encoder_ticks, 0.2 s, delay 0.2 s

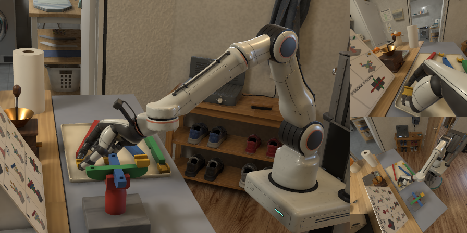R joints -7 22 99 -82 58 143, 776 -81 49, 67 -5 -74, -8 -100 -1, 13, tips 22 42 176, 22 90 177, 10 62 93, -14 58 82, -30 58 75. Torso joints 405. Base. Camera 1127 1222 709, -41 -84 -35, -91 41 7
1968,2300,3170,1120,2705,3675,13,22,42,176,22,90,177,10,62,93,-14,58,82,-30,58,75,405,0,0,2048

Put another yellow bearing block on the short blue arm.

1954,2233,3137,1185,2723,3531,0,22,51,174,22,82,176,10,64,89,-15,61,79,-30,59,72,405,0,0,2048
